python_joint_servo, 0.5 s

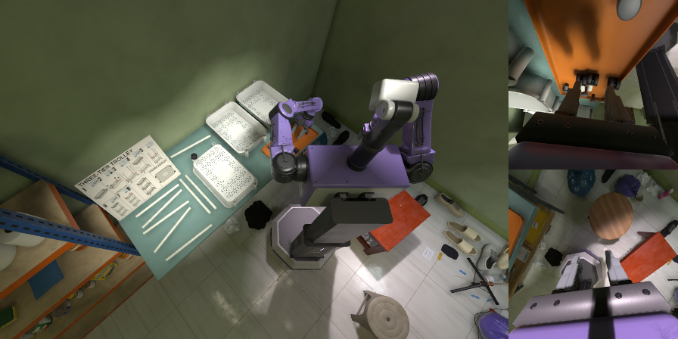R joints 145 -12 -4 131 -115 14 -67, 409 -250 164, 18 0 -98, 0 -100 0, 44. L joints 87 4 56 59 -34 -112 -138, 484 116 86, -38 39 -84, -71 -70 0, 44. Torso joints 825. Base. Camera -324 342 1259, 44 2 -90, 1 -100 -2
right.servo_j([2.539, -0.205, -0.078, 2.283, -1.999, 0.247, -1.168])
right.gripper.move(0.044)
left.servo_j([1.511, 0.076, 0.972, 1.032, -0.592, -1.957, -2.412])
left.gripper.move(0.044)
torso.move(0.825)
base.move(0.000, 0.000, 0.000)

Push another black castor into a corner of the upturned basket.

right.servo_j([2.539, -0.206, -0.078, 2.283, -2.000, 0.248, -1.167])
left.servo_j([1.468, 0.079, 0.958, 1.027, -0.651, -1.903, -2.448])
